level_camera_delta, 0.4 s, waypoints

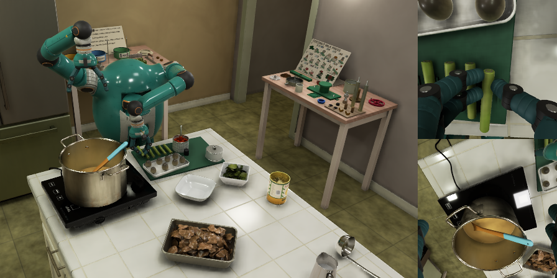R -462 692 1582, 3 99 -11, 96 0 28, 126, tips 0 -75 146, 12 74 147, -12 74 147. L -264 1062 1701, 11 99 2, -89 11 -44, 6, tips 0 12 144, 12 -11 146, -12 -11 146. Base. Camera 1115, 3 50 87, 100 -6 0

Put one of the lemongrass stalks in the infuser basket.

R501501500500500500500t500500500i500500500m500500500 L531442521465531516494t500489496i500508497m500510496 B500500500
